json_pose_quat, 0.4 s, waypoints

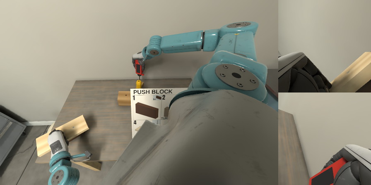R 422 -530 192, 5 -3 -100, 96 -26 5, 32, tips -6 22 120, 17 66 124, 5 73 125. L 507 -14 92, 68 -20 -71, -68 19 -71, 0, tips 21 -44 80, 17 -51 125, 6 -43 74. Base. Head -55 49. Camera 89 -64 627, 37 -54 -76, -82 -57 0
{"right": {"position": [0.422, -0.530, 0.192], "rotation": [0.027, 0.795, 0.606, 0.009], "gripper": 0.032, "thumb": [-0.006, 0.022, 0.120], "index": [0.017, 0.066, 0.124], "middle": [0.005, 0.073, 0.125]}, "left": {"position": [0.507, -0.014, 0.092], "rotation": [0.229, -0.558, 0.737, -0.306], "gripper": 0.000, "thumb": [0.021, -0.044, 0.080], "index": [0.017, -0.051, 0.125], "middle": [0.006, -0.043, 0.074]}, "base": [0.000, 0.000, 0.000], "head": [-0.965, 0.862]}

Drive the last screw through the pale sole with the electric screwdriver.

{"right": {"position": [0.422, -0.530, 0.190], "rotation": [0.026, 0.796, 0.605, 0.008], "gripper": 0.018, "thumb": [0.015, 0.069, 0.102], "index": [0.020, 0.039, 0.112], "middle": [0.005, 0.055, 0.119]}, "left": {"position": [0.508, -0.012, 0.086], "rotation": [0.226, -0.559, 0.739, -0.301], "thumb": [0.021, -0.044, 0.081], "index": [0.017, -0.049, 0.124]}, "base": [0.000, 0.000, 0.001]}
